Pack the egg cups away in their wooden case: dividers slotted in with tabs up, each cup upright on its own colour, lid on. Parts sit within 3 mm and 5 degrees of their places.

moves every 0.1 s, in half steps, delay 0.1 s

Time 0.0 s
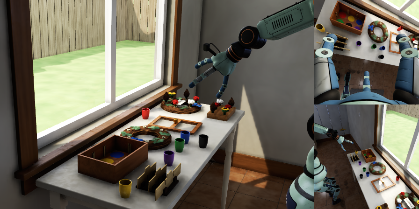C518 R550589591444574537558504581142t500418647i571541647m429541647e649509517

hold
B500499500
B502497499
B504493498
B505490497
B506486496
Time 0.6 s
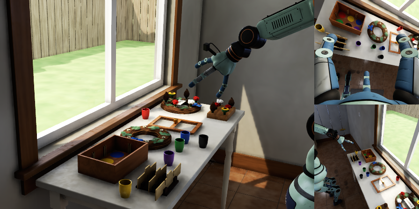C518 R550589593444574537559504581142t500418647i571541647m429541647e648509520

B508483495
B510481494
B511478493
B512475493
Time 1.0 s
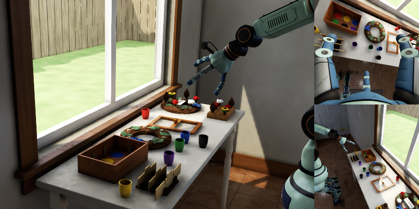C518 R549589603444574538560504580142t500418647i571541647m429541647e646509529

B514472492
B515470491
B516468491
B516466490
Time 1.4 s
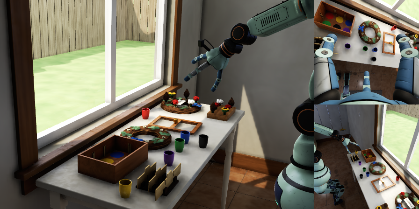C518 R548589618445574540562504579142t500418647i571541647m429541647e643509542

B517464489
B518463489
B519462489
B519461489
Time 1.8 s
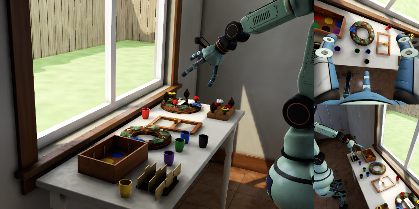C518 R547589638447574541564504577142t500418647i571541647m429541647e639509560

B519461489
B519460488
B519461488
B519461489
